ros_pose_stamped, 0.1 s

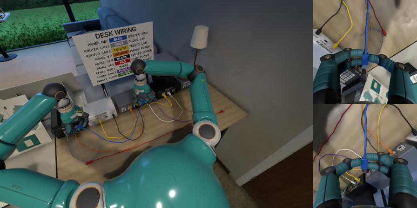R 460 -117 178, -1 -1 -100, 72 69 -2, 8, tips 0 -14 129, 12 10 130, -12 12 131. L 458 225 181, -1 -1 -100, -70 72 0, 9, tips 0 14 129, 12 -12 131, -12 -12 130. Base. Camera -68 90 754, 61 -34 -72, -50 -87 -1
right_pose: {position: {x: 0.4599, y: -0.1173, z: 0.1778}, orientation: {x: -0.393, y: -0.920, z: 0.007, w: 0.003}}
right_gripper: {position: 0.0078}
right_thumb: {thumb_x: 0.0000, thumb_y: -0.0142, thumb_z: 0.1294}
right_index: {index_x: 0.0115, index_y: 0.0096, index_z: 0.1302}
right_middle: {middle_x: -0.0115, middle_y: 0.0118, middle_z: 0.1306}
left_pose: {position: {x: 0.4579, y: 0.2246, z: 0.1814}, orientation: {x: 0.377, y: -0.926, z: 0.004, w: 0.006}}
left_gripper: {position: 0.0093}
left_thumb: {thumb_x: 0.0000, thumb_y: 0.0143, thumb_z: 0.1289}
left_index: {index_x: 0.0115, index_y: -0.0120, index_z: 0.1306}
left_middle: {middle_x: -0.0115, middle_y: -0.0121, middle_z: 0.1301}
base: {forward: 0.0000, left: 0.0000, turn_left: 0.000}

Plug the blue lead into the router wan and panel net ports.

right_pose: {position: {x: 0.4563, y: -0.1199, z: 0.1793}, orientation: {x: -0.393, y: -0.920, z: 0.005, w: 0.002}}
right_gripper: {position: 0.0000}
right_thumb: {thumb_x: 0.0000, thumb_y: -0.0002, thumb_z: 0.1204}
right_index: {index_x: 0.0115, index_y: -0.0003, index_z: 0.1242}
right_middle: {middle_x: -0.0115, middle_y: -0.0022, middle_z: 0.1226}
left_pose: {position: {x: 0.4542, y: 0.2219, z: 0.1838}, orientation: {x: 0.377, y: -0.926, z: 0.004, w: 0.003}}
left_gripper: {position: 0.0000}
left_thumb: {thumb_x: 0.0000, thumb_y: 0.0014, thumb_z: 0.1205}
left_index: {index_x: 0.0115, index_y: 0.0010, index_z: 0.1227}
left_middle: {middle_x: -0.0115, middle_y: -0.0018, middle_z: 0.1243}
base: {forward: 0.0003, left: 0.0000, turn_left: -0.001}
